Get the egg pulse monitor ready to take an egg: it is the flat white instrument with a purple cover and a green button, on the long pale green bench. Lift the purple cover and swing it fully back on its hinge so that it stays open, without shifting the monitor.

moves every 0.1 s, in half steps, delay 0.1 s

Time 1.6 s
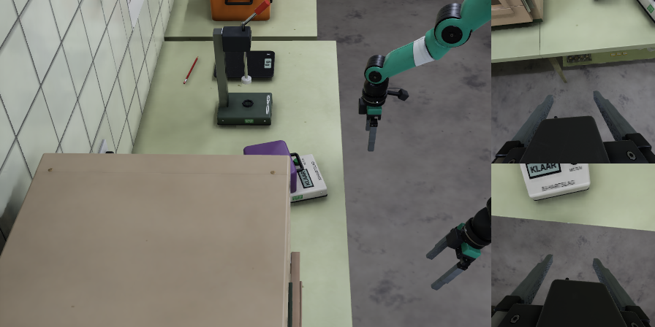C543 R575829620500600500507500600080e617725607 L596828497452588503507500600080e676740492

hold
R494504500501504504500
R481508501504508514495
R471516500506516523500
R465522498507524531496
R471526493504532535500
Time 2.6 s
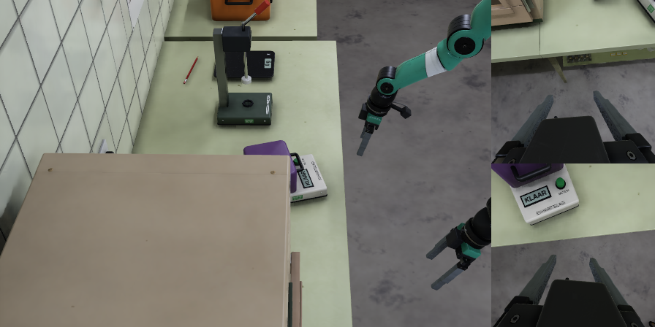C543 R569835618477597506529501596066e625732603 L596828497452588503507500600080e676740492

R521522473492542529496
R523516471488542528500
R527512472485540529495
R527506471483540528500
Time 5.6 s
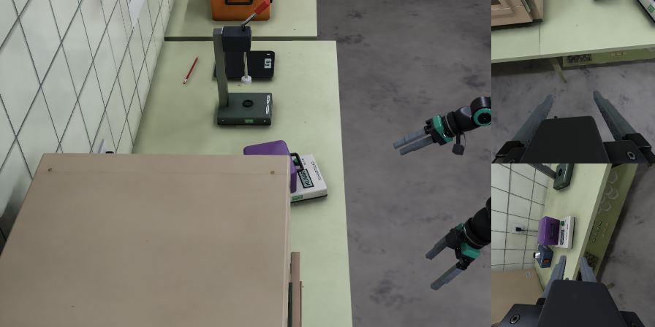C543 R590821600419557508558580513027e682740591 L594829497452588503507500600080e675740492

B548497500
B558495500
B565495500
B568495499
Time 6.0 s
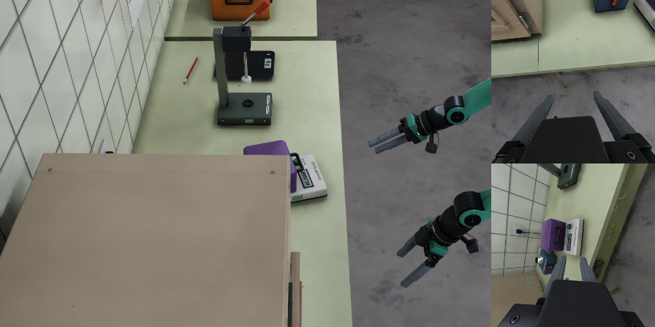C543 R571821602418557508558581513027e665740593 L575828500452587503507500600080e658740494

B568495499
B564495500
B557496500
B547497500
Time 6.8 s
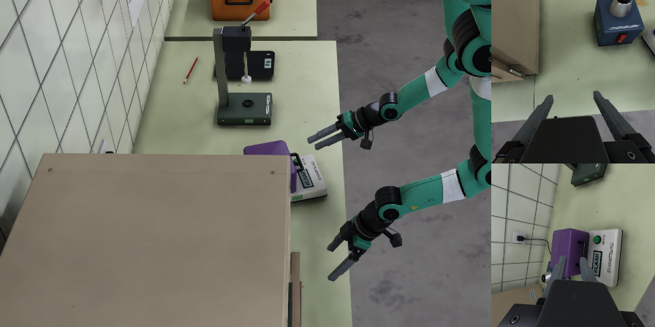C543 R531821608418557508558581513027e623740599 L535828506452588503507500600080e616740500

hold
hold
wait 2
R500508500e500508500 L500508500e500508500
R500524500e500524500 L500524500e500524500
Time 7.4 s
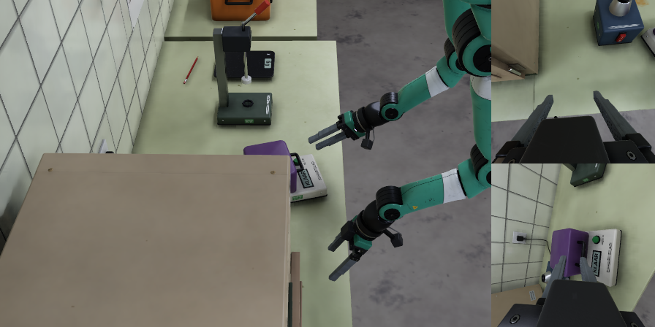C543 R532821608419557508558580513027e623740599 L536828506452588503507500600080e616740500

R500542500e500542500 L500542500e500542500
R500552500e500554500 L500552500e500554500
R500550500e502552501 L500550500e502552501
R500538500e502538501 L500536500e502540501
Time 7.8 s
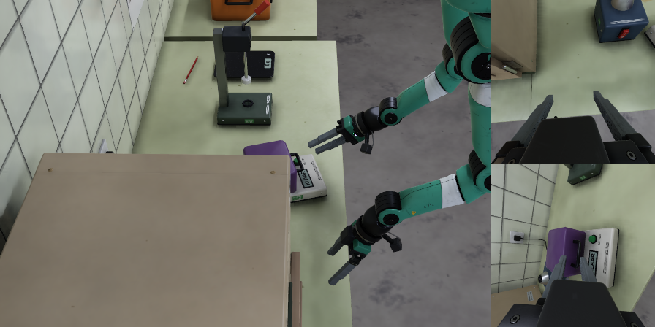C543 R532826608419557508558580513027e623745599 L536834506452588503507500600080e616745500

R500520500 L500520500
hold
hold
hold
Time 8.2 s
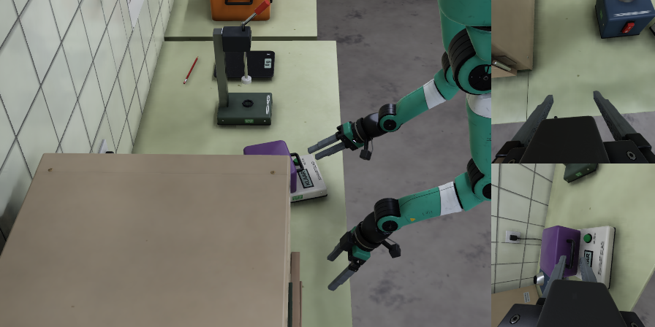C543 R532831608419557508558580513027e623750599 L536838506452588503507500600080e616750500

R488508497
R474516495498498499500
R454530493
R443538496498498499500
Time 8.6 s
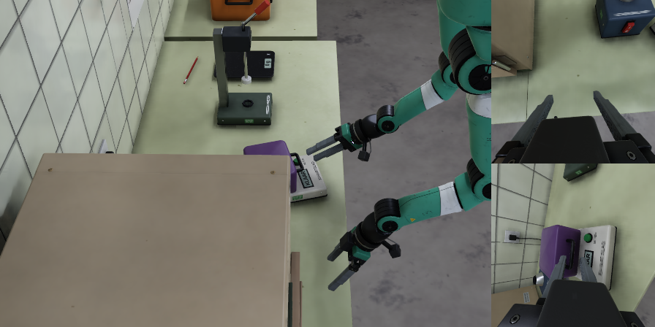C543 R530832608418557508558581513027e622750600 L536838506452588503507500600080e616750500

R446536499
R460528501
R477516501
hold
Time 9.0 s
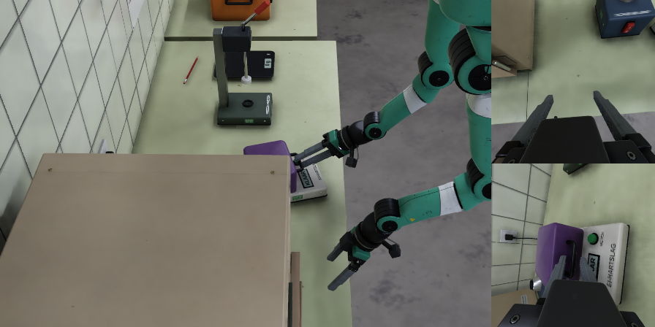C543 R521838607418557507558581513027e607753601 L536838506452588503507500600080e616750500

hold
hold
hold
R500500500500500500481
hold
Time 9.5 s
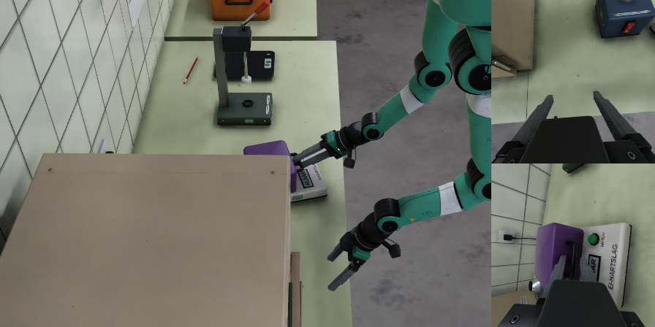C543 R521838607419558507558581512027e607753601 L536838506452588503507500600080e616750500

hold
hold
hold
R498492499
R494482498501498498497
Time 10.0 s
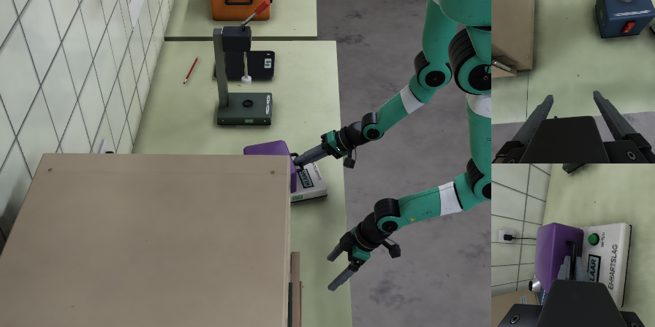C543 R521838607418558507558581513010e607753601 L536838506452588503507500600080e616750500

R484462497499498496500
R473442494497496495500
R459424492498496493500
R445414490498496493500
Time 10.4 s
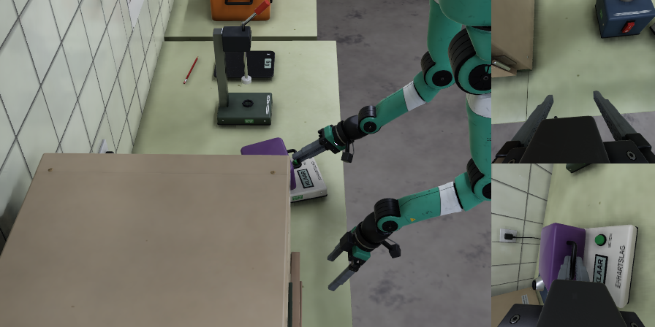C543 R519832607420560505560579513010e611752600 L536838506452588503507500600080e616750500

R431414486498496493505
R419418484498496493500
R410426482498496493500
R404436480498496491500
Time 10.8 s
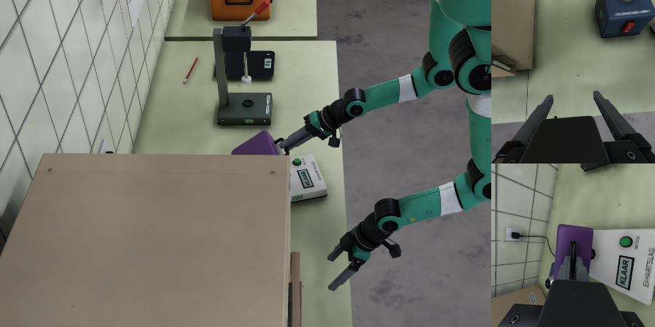C543 R509819604423564503564576514009e612752601 L536838506452588503507500600080e616750500

R398448478498496491500
R394460477498496491500
R392474477498494491500
R390486478498494491500
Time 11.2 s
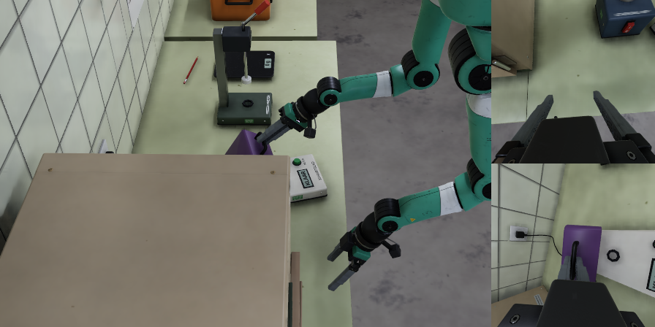C543 R490810600427569500568572514010e594752601 L536838506452588503507500600080e616750500

R392498478498494491500
R394510477498496491500
R408516481500496494500
R423520484500496494500
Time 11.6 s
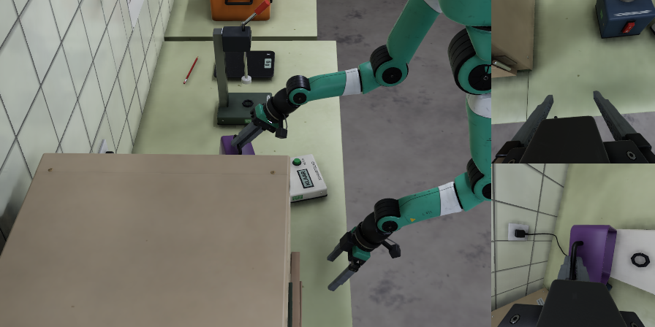C543 R475810597431573499572568515010e578748600 L536838506452588503507500600080e616750500

R445518488
R465512492
R480506496500498500500
hold
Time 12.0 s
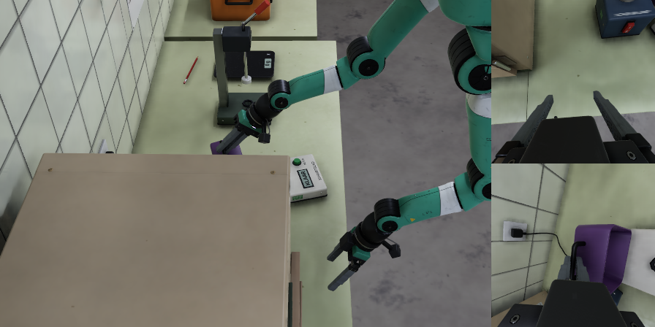C543 R466813595433574498573566515010e563741599 L536838506452588503507500600080e616750500

R496500499
hold
hold
R498498499500498500510
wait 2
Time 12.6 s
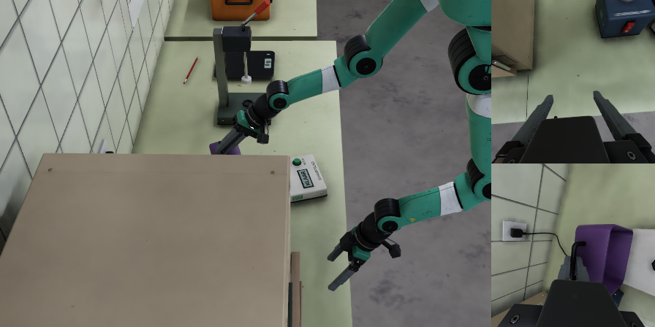C543 R465813595433574498573566515010e561740599 L536838506452588503507500600080e616750500

hold
R506496500
R515486500
R533472501499500502514
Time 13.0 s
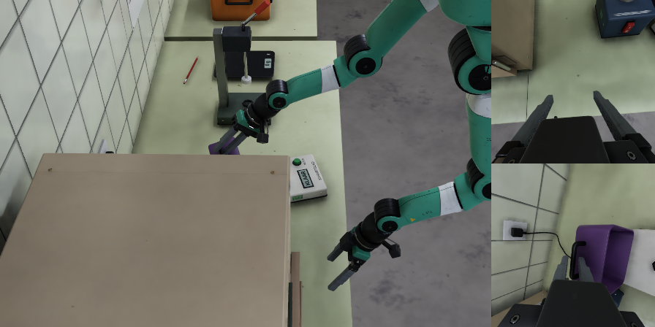C543 R465813595433574497573566516020e561740599 L536838506452588503507500600080e616750500

R556456502501502504500
R580446503499502510537
R601442503498502514500
R613448504498502520532
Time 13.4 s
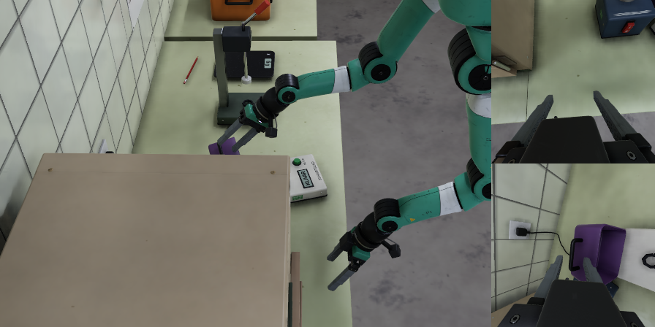C543 R472807595432573497572568516048e573746600 L536838506452588503507500600080e616750500

R616456503498502522500
R604466501498502522500
R585474502498500520500
R556484502498500514500
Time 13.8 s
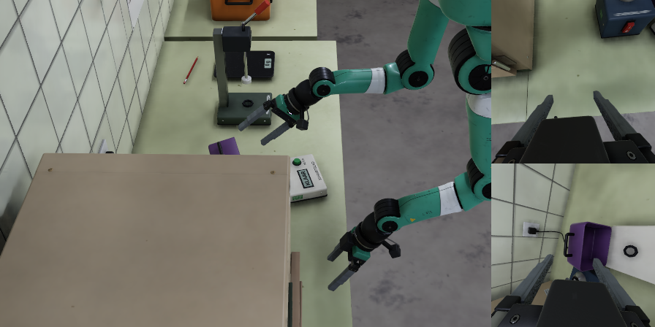C543 R490799596424565497564575514080e598752601 L536838506452588504507500600080e616750500

R530492503
hold
hold
hold
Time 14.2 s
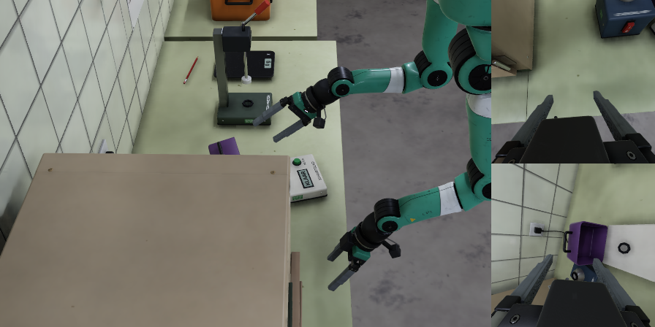C543 R497797596421561497560579513080e607753601 L536838506452588503507500600080e616750500

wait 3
R502502499
hold
hold
R500500500
hold
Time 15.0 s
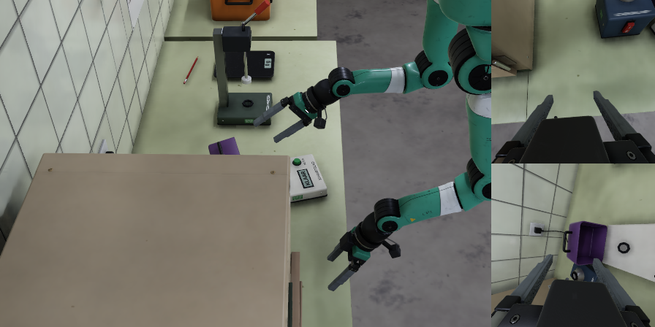C543 R498797596420560497560579513080e607753601 L536838506452588503507500600080e616750500

hold
hold
hold
hold
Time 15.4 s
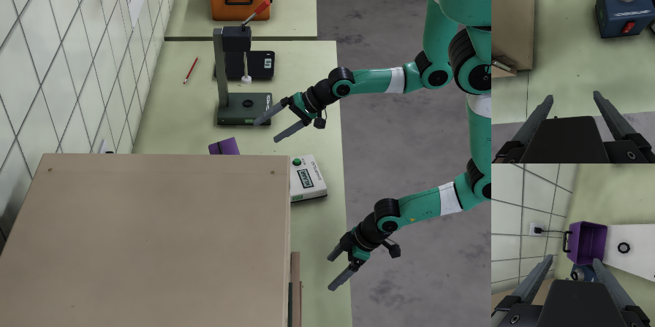C543 R498797596420561497560579513080e607753601 L536838506452588503507500600080e616750500

hold
hold
hold
hold
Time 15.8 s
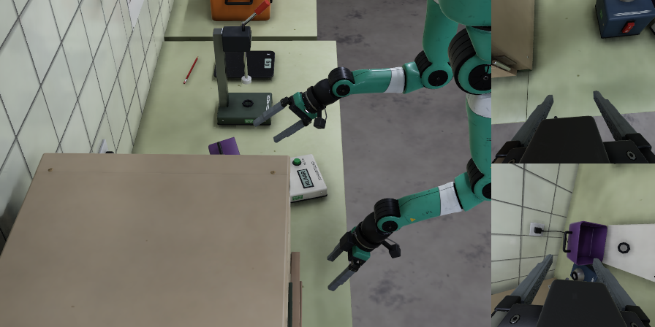C543 R498797596420561497560579513080e607753601 L536838506452588503507500600080e616750500

done
